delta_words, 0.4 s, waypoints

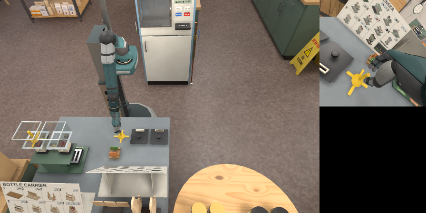R -341 1202 827, 0 100 0, -5 0 -100, 29, tips 15 25 125, 24 69 125, 6 68 125. Base. Camera 2067, -4 76 64, 100 5 0

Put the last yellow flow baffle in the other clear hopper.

R left 2 down 21 near 1 tipaway 0 open 1t500500500i500500500m500499499 B500500500
